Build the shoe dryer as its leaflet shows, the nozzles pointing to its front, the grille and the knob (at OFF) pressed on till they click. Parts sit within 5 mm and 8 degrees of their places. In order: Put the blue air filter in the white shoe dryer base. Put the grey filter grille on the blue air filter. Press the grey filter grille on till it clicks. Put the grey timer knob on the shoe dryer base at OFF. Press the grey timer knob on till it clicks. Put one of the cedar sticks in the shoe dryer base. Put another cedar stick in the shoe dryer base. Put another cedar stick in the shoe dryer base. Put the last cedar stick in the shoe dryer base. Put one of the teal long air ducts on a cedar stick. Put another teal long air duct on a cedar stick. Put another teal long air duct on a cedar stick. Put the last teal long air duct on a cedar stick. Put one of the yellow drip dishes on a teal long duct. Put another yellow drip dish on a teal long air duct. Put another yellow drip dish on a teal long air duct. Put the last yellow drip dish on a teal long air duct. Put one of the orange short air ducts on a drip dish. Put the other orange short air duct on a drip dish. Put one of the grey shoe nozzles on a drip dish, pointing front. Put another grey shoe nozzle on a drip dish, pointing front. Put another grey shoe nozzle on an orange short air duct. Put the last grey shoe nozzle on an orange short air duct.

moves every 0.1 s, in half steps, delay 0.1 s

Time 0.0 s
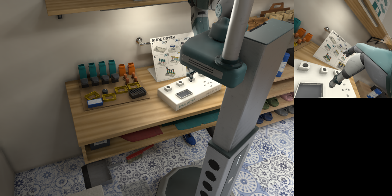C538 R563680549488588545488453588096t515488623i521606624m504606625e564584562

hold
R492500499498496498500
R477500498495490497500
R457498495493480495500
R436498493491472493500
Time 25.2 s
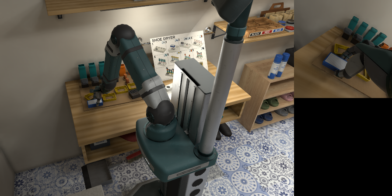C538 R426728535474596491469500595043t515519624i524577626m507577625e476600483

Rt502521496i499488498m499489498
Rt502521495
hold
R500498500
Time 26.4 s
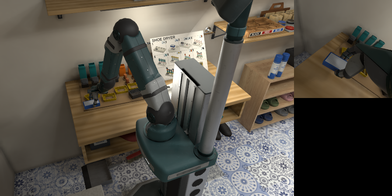C538 R424716517475596489458499591042t515519624i523576625m506577625e481588469

R489466400498482502500
R488468409498482500500
R490474429498486500500
R491484451498492500500
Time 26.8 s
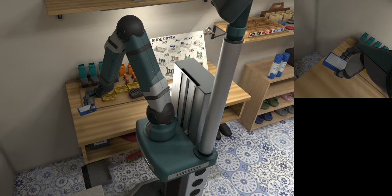C538 R423708495477596486446499584042t515519624i523576625m506577625e487580455

R494492475498496500500
hold
R497500496
hold
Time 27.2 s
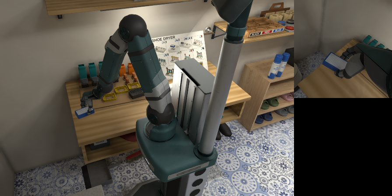C538 R422706491477596484443500582042t515519624i523576625m506577625e488580453

hold
hold
B498500500
B493500500
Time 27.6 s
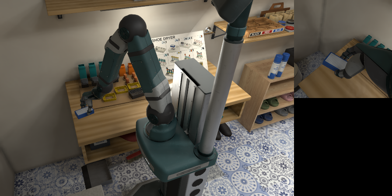C538 R422706490477596484443500582042t515519624i523576625m506577625e488580453

B486500500
B478500501
B471500501
B464500501
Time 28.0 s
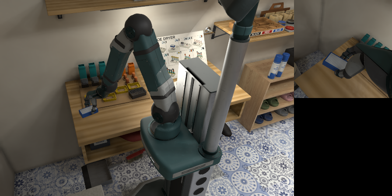C538 R430706494477596484443500582042t515519624i523576625m506577625e496580456

B457500501
B451500501
B446500500
B441500500
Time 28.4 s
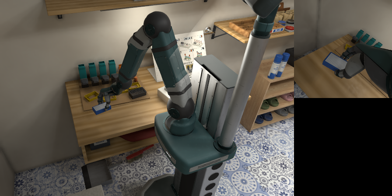C538 R446706500477596484443500582042t515519624i523576625m506577625e510580461

B437500500
B433500500
B430500500
B428500500
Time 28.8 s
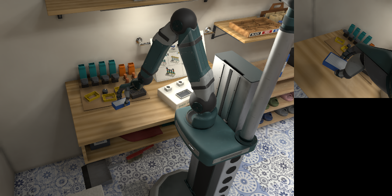C538 R472706510477596484443500582042t515519624i523576625m506577625e534580471

B428500500
B427500499
B428500499
B429500500
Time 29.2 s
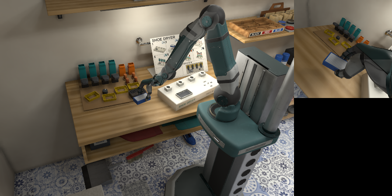C538 R501706522477596484443500582042t515519624i523576625m506577625e563580483

B432500500
B434500500
B437500500
B441500500
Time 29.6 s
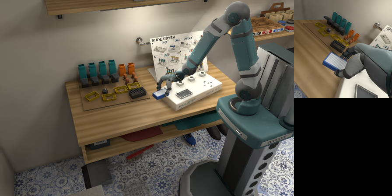C538 R528706533477596484443500582042t515519624i523576625m506577625e591580494

B447500500
B453500500
Rt501521496m500490497 B459500500
B465500500
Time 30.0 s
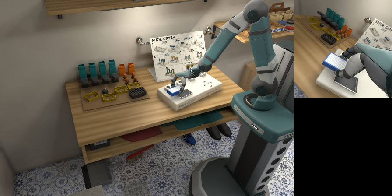C538 R549706541477596484443500582042t515519624i523576625m506577625e613580503

B472500500
B479500500
B487500499
hold
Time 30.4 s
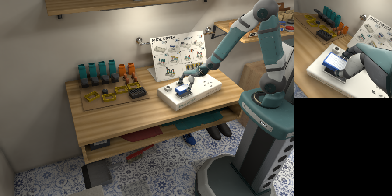C538 R559706545477596484443500582042t515519624i523576625m506576625e625580508

hold
hold
hold
hold
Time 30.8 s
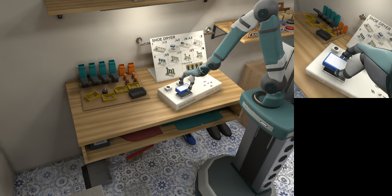C538 R560706546477596484444500583042t515519624i523576625m506576625e626580508

hold
hold
R504510501
R509520503502500498500
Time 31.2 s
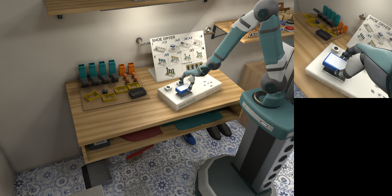C538 R560707546477596484444500583042t515519624i523576625m506576625e626580508

R509522503
R507518503
R504512501
hold
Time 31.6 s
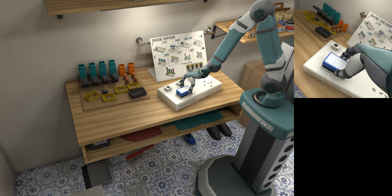C538 R561711546478596485444500583042t515519624i523576625m506576625e623581511

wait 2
R500500500
R500504500500498498500
R500506500
R498506500500500500500
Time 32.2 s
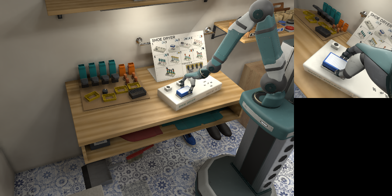C538 R562712546478596485443500582042t515519624i523576625m506576625e622582511

hold
R502502498
hold
R502500500
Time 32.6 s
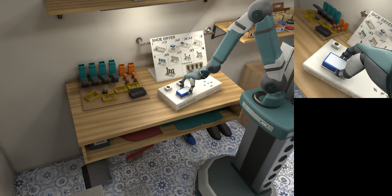C538 R562713546478596485443500582042t515519624i523576625m506576625e621582512

R500500502
hold
R498504502
R500506500
hold
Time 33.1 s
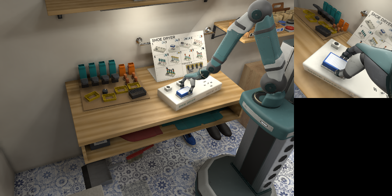C538 R562713547478596485443500582042t515519624i523576625m506576625e621583512

hold
hold
R500504500
R500506500
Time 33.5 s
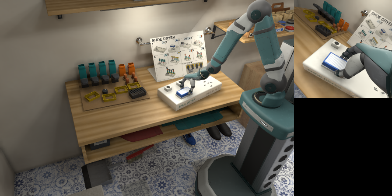C538 R562714546478596485443500582042t515519624i523576625m506576625e621583512

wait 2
R500500500
hold
Rt501516497i499492499m500493499
Rt500506500i500497500m500497500
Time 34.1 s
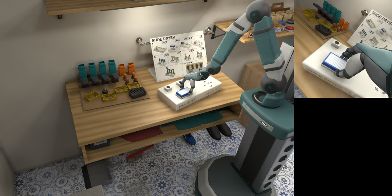C538 R562714546478596485443500582043t515519624i523576625m506576625e620583513

Rt500499500i500501500m500501500
Rt500497500i500503500m500503500
Rt500496500i500505500m500505500
Rt500493500i500506500m500506500
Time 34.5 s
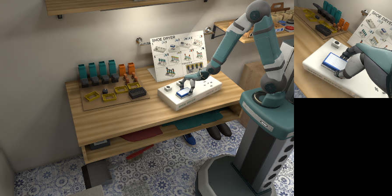C538 R562714546478596485443500582049t515515625i523579626m506580626e620583513

Rt500495500i500503500m500503500
Rt500498500
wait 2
R500498500
R500482500
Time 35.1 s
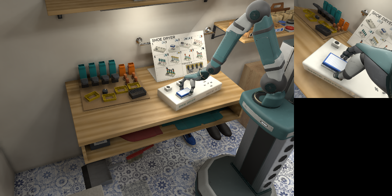C538 R562714546478596485443500582056t515511625i523583626m506583626e620583513

R496466503t500494500i500506500m500506500
R487458519500502500500t500492500i500508500m500508500
R472462539500504500500
R458484562500506500500m500503500
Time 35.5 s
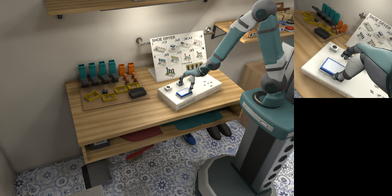C538 R559706550478596485444500583070t515505625i524590626m506590626e625581510

R449506578500506500500
R444516585500508500500
R444516585500508502500
R449516582500506502500
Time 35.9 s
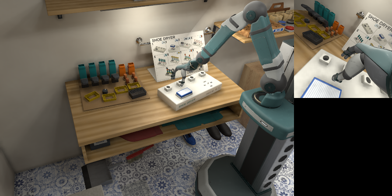C538 R548708565478596485448501586072t515503625i524590626m506590626e619585517

R454516573500506502500
R465512557
R478508538502502502500
R491502520
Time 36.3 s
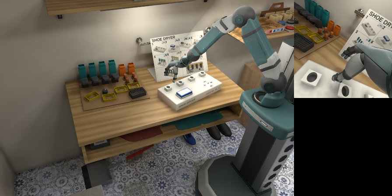C538 R539711579477596486452501587072t515503625i524590626m506590626e611593525

R497500507
hold
hold
B503500500
B513500500
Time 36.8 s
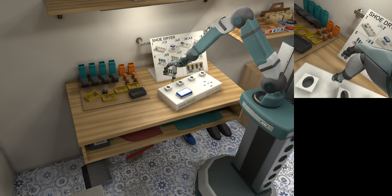C538 R538711581476596487452500588072t515503625i524590626m506590626e610594526

B526500500
B540500500
B550500500
B557500500
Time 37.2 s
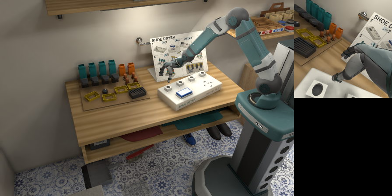C538 R529711577476596487452500588072t515503625i523590626m506590626e601594523

B561500500
B562500500
B558500500
B551500500
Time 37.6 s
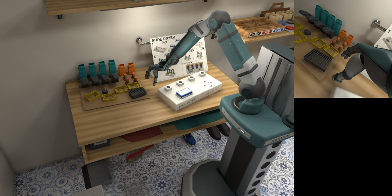C538 R502711566476596487452500587072t515503625i523590626m506590626e572594511

B542500500
B530500500
B517500500
hold
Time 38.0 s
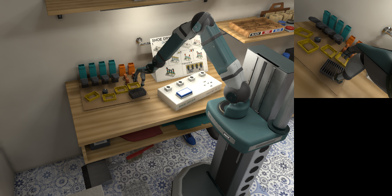C538 R487711560476596487452500588072t515503625i523590626m506590626e560594506

hold
hold
hold
hold
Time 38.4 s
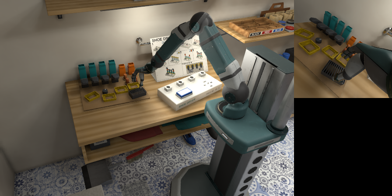C538 R487711560476596487452500588072t515503625i523590626m506590626e559594506

hold
R502516502
R502534502
R502538502
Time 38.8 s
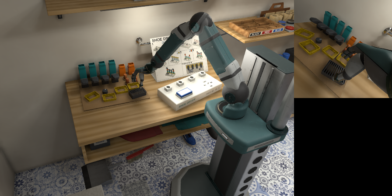C538 R487712560476596487452500588072t515503625i523590626m506590626e558595506

R504532501500502500500
R502518502
R502508500
hold
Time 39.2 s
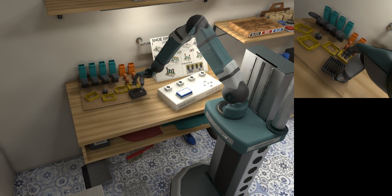C538 R487719560476596487452500588072t515503625i523590626m506590626e556599509

hold
R498518500
R498536502500500498500
R498542502
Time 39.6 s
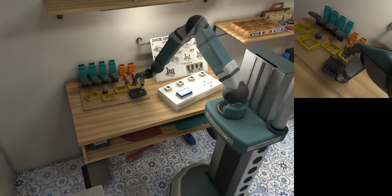C538 R487722560476596487452500588072t515503625i523590626m506590626e554601510

R500536500
R502522498
hold
R500500500500500500500
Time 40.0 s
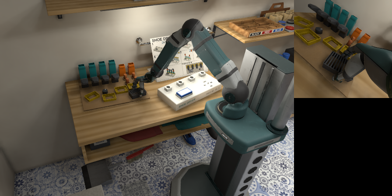C538 R487728561477596487452500588072t515503625i523590626m506590626e552604512

Rt500504500i500495500m500494500
Rt500510500i500489500m500488500
Rt500510500i500489500m500488500
Rt500509500i500496500m500495500
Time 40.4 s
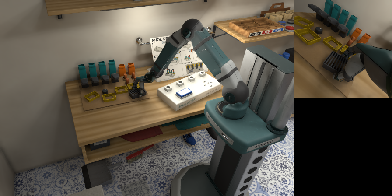C538 R487728561477596487452500588058t515509625i523583626m506582626e552604512

Rt500499500i500501500m500499500
Rt501513499i500494499m500493498
Rt502528495i499486498m499485496
Rt503539490i499481496m499480494
Ri498482497
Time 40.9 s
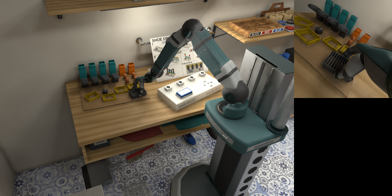C538 R487728561477596487452500588054t515512625i524581625m506580625e552604512

Rt503539489i498478496m500478494
Rt502538490i498479496
Rt502535492i499481497m500480495
Rt501530494i499484498m499483496
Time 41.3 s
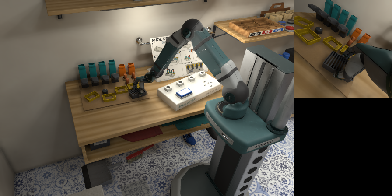C538 R487728561477596487452500588053t515512625i523580625m507580625e552604512

R500496500t501524496i499487499m499486497
R500482500t501519497i499490499m499489498
R503466495t500517498i499491499m500490498
R519456470500498500500t500516498
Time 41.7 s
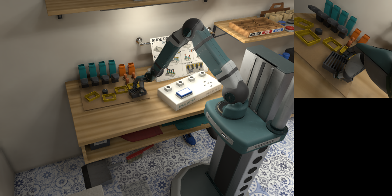C538 R487724560477596487452500588054t515511624i523580625m506580625e554602511

R535456443500496500500t501523497i499489498m500488497
R544458427500494500500t502530495i499486498m500484496
R545460421500492498500t502534493i499484497m500483495
R547460419500492498500
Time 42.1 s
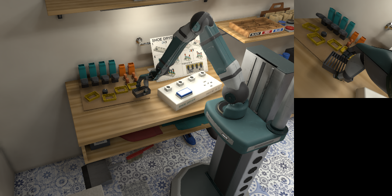C538 R496715546477596486448500586054t515511624i524579625m507579625e561590501

R546460417500492500500
R545462421498492500500t502532494i499485498m499484496
R540466428498494498500
R531476446498494498500t502530494i499487498m499485496
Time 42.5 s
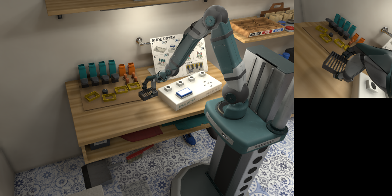C538 R505708532478596485444500583053t514510624i524579625m507579625e569583493

R520484462t502528495
R509492480t502527496i499488499m499486497
Rt502526496m499487497
R498500498t502525496
